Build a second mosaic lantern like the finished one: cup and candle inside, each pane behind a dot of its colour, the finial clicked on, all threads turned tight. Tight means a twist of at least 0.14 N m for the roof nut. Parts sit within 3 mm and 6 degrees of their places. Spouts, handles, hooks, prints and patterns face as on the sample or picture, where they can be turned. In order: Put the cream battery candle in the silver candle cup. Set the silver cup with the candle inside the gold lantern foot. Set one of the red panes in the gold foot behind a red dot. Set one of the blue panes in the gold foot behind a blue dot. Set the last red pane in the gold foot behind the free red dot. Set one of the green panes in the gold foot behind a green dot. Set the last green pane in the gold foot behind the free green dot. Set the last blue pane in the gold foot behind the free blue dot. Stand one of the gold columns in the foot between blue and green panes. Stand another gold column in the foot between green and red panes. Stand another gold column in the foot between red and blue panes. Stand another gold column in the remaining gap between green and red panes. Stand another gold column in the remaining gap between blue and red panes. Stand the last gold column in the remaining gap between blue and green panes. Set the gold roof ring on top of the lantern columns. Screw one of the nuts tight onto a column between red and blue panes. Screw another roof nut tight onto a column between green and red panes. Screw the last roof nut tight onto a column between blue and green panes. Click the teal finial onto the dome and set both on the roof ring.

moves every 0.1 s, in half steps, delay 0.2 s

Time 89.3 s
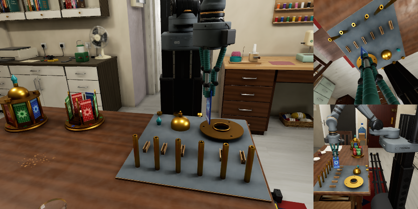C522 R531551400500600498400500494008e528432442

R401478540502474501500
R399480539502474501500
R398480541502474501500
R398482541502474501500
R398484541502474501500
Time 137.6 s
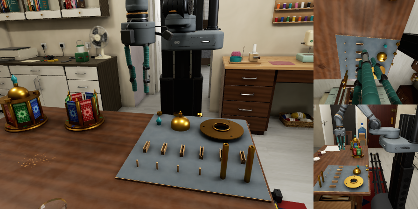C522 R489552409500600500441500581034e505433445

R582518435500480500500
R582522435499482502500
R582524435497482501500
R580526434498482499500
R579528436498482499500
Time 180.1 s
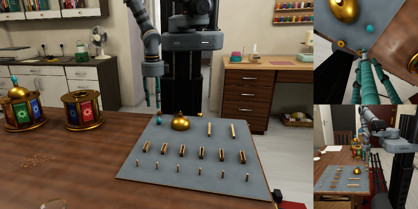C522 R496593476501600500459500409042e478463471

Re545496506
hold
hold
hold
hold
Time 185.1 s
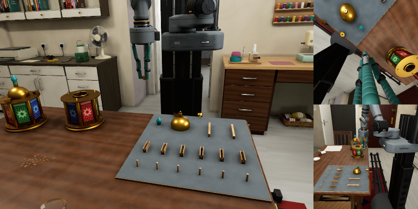C522 R477554470499600501468501405024e507429478

R393492465499496502500
R394500463499496502500
R394508463497496501500
R393512465496494502500
R394518466498494503500
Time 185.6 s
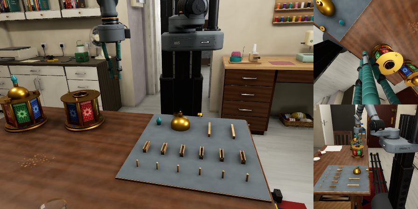C522 R449553461500600501472501404024e488436472

R396524467
R399532466499496502500
R402540469
R418540473498496503500
R440534480
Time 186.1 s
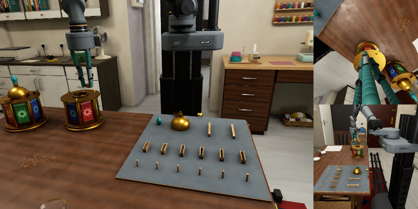C522 R421560452500600502476502403024e466450467

R468520487
hold
hold
R502500501
hold
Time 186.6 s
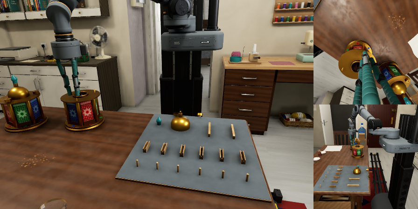C522 R413565450498600501477500403024e460457465

R502506501501496498500e501510498
R503510502499492497500
R503514499500490500500
R500516500500488500500
R501516498500488500500
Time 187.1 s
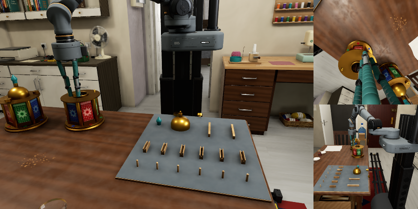C522 R413566450499600501482501402024e460458465

R500514500500490500500
R500508500500492500500
hold
hold
R503504499500546500500
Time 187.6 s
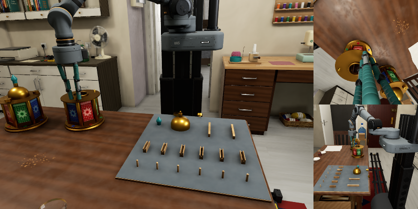C522 R413569450499600501490501401024e459460465

R503504499500594500500
R503504499500612500500
R501504498500614500500
R501504498500614500500
R501504498500614500500e512516500
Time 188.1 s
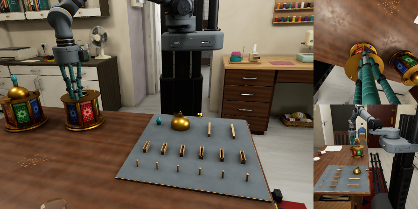C522 R413569450499600501425500434024e460461465

R501504498500612500500
R501504498500614500500
R501504498500614500500
R501504498498614499500
R501504498497612501500
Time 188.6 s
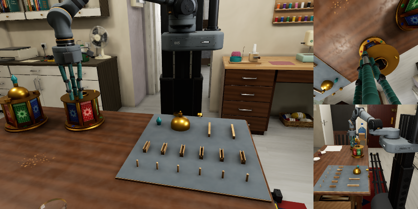C522 R413569450500600500405500532024e461464465

R502504497500614500500e512514500
R502504497500614500500
R502504497498614499500
R501504498498614499500
R501504498500614500500e512516500
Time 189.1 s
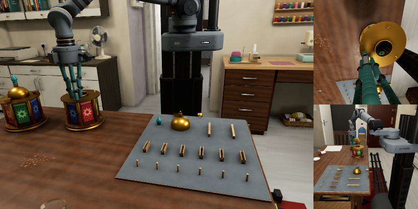C522 R413569450499600500479500598024e463467466

R502504497500614500500
R502504497498614499500
R502504497498614499500
R502504497500614500500
R502504497500612500500e510518499
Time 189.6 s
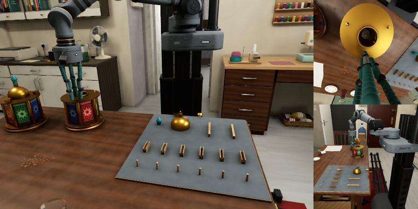C522 R413569450499600500574501567024e465470466

R502504497500612500500
R501504498500614500500
R501504498500614500500
R502504497500614500500
R502504497500614500500
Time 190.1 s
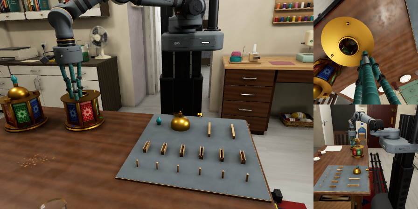C522 R413569450499600501595502470024e467474466

R502504497500614500500
R501504498500606500500e507522500
R501502498500566500500
R501502498499526502500
hold
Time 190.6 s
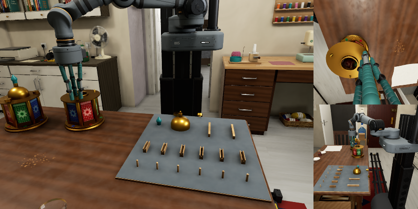C522 R413569450499600501535501406024e468478466

hold
R502502497500500500510
R501502498500492500509
R501502498500454500500
R500500500500414500500
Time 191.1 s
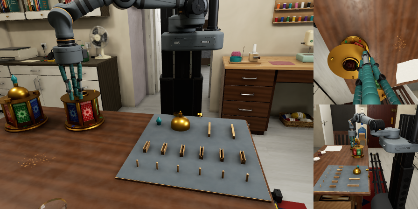C522 R413570450499600501535501406029e469478466

R500498500500396500500
R499498502500392500500
R499498502500392500500
R498498499500392500500
R501500498500392500500e500494500
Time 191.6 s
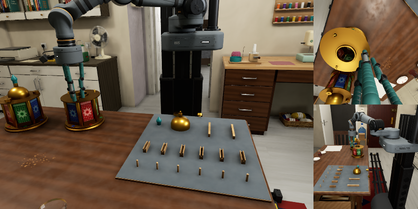C522 R413569450498600500595502470033e467474466

R500500500500392500500
R500500500500390500500
R499502502500390500500
R500500500500392500500
R500500500500392500500
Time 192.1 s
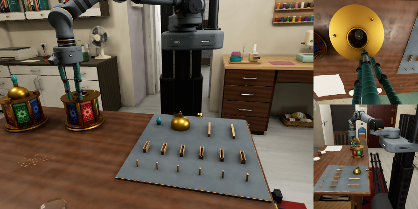C522 R413569450499600500576501565033e466471466

R500500500500392500500
R499500502500392500500
R500500500500392500500e497494501
R500500500500392500500
R501498498500392500500
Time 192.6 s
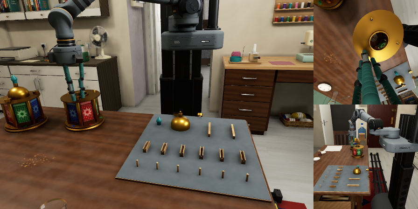C522 R413569450499600500485500599033e464468466

R500498500500392500500
R500502500501392498500
R499500502500392500500
R500500500500392500500
R502500501500392500500
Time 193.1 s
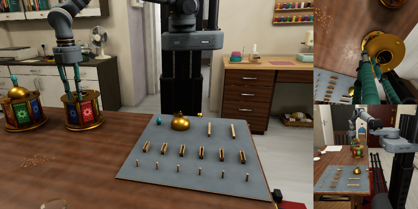C522 R413569450500600500408500540033e462465465

R500500500500392500500
R500500500500392500500e496494500
R500500500500392500500
R500500500502392501500
R500500500502392501500
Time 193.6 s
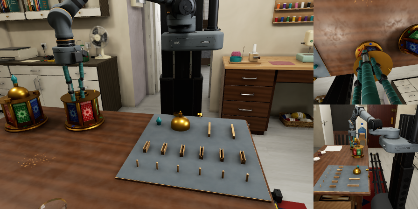C522 R413569450500600500417500443033e460462465

R500500500500400500500
R499500502500436500500
R500500500500476500485
hold
R501500498500510500500
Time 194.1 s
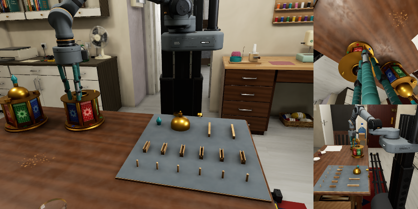C522 R413569450499600501473500404033e459460465

R500500500500548500500
R503500499498588499500e509514501
R501500498498608499500
R501500498500612500500
R501500498500612500492
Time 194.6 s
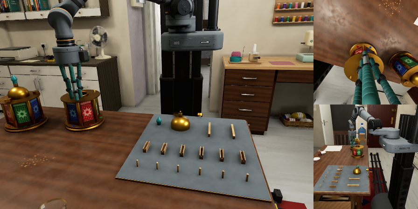C522 R413569450499600500427500432024e460462465

R501500498498612499500
R501500498498612499500
R501500498500612500500e507512500
R501500498498612499500
R501500498498612499500
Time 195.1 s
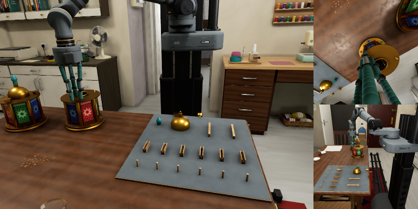C522 R413569450500600501404499529024e462464465

R501500498500612500500e512516500
R501500498500610500500
R502500497498612499500
R502500497500612500500
R502500497500612500500
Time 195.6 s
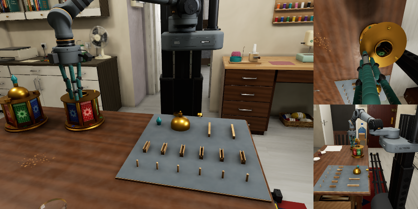C522 R413570450500600500477500597024e464468466

R501500498497612501500
R501500498499612502500
R501500498500612500500e512516500
R502500497498612499500
R502500497500612500500
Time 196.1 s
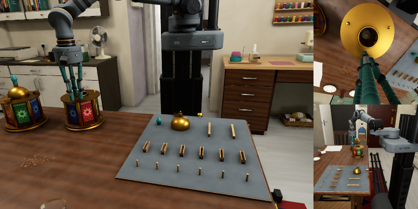C522 R413570450499600500572501569024e466471466

R502500497500612500500
R501500498498612499500
R501500498500612500500
R501500498500612500500
R502500497498612499500e506518501
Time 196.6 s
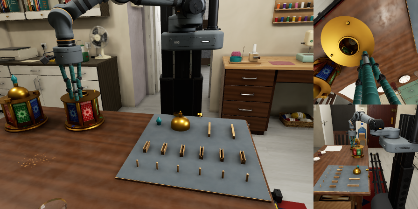C522 R413570450499600501596502472024e467474466

R502500497500612500500
R502500497500610500500
R501500498498604499500
R501500498500566500500
R501500498500524500500
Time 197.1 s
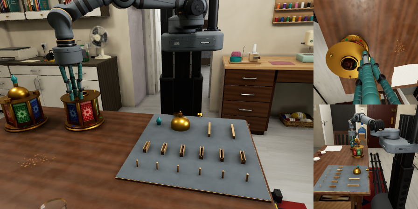C522 R413570450499600501527501404024e468478466

hold
hold
R502500497500500500510
R501500498500492500509
R501500498498452499500
R500500500499410502500
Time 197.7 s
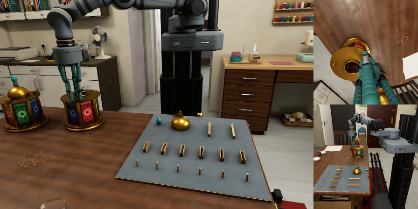C522 R413570450499600501516501401026e468478465

R499498502499392502500e499488502
R499498502500390500500
R499500502500388500500
R500502500500388500500
R500500500500388500500
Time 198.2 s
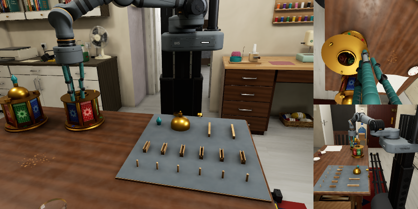C522 R413569450499600500585501447033e467475466

R500500500500388500500
R500500500500388500500e497490501
R500500500500388500500
R500500500500388500500
R500498500500388500500
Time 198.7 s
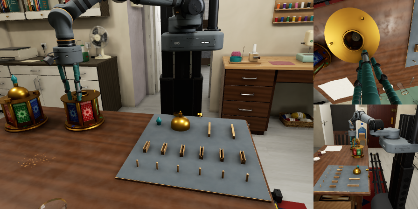C522 R413570450499600500588501547033e466471466

R500500500500388500500
R500500500500388500500
R500500500500388500500e496496500
R500500500500388500500
R499500502500390500500
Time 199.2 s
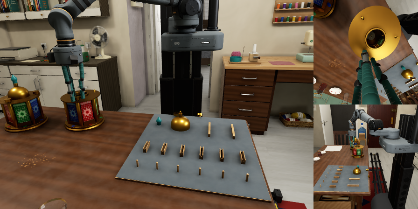C522 R413569450499600500504500600033e464468465

R500500500500390500500
R500500500500388500500
R500500500500388500500
R500500500500388500500
R500500500500388500500
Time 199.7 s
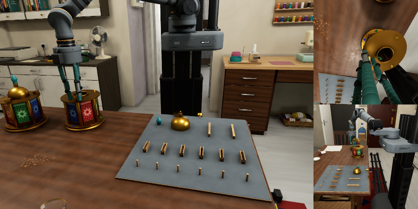C522 R413569450499600500416499554033e462465465

R499500502500388500500
R502500501501388498500e494494499
R500500500500388500500
R500500500500388500500
R500500500502390501500
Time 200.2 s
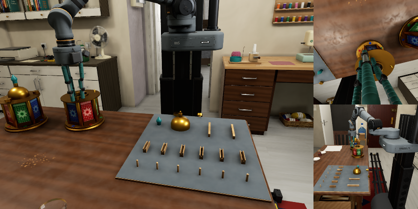C522 R413570450500600500411500454033e460462465

R500500500500396500500
R500500500500434500500
R500500500500476500485
hold
R500500500500508500500
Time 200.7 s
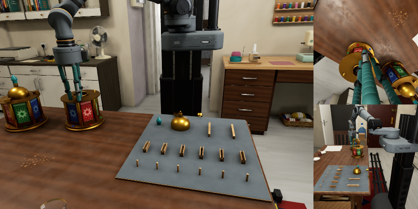C522 R413570450499600501472500404033e459460465

R500500500500548500500
R503500499500590500500e510512499
R503500499500608500500
R503500499500612500491
R501500498498612499500
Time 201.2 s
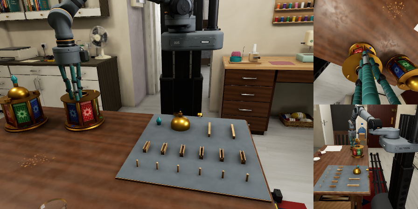C522 R413570450499600501434500425024e460462465

R501500498498612499500
R501500498500612500500e512516500
R501500498500612500500
R501500498498612499500
R501500498498612499500
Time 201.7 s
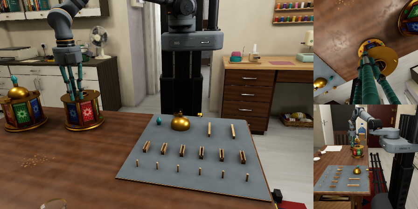C522 R413570450500600501402500519024e462465465

R502500497500612500500
R502500497500612500500
R502500497497612501500
R501500498499612502500e515514502
R501500498500612500500
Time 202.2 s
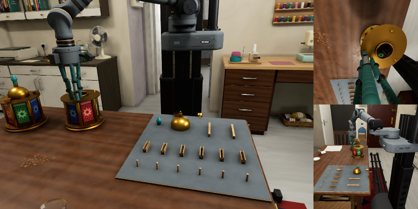C522 R413570450500600500467500594024e463467465

R501500498498612499500
R502500497498612499500
R502500497500612500500
R502500497500612500500
R501500498500612500500
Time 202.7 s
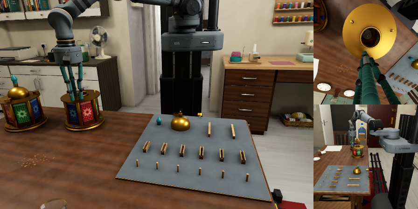C522 R413570450499600500565501576024e465471466

R501500498500610500500
R501500498500610500500e512520500
R501500498500612500500
R501500498500614500500
R501500498500612500500
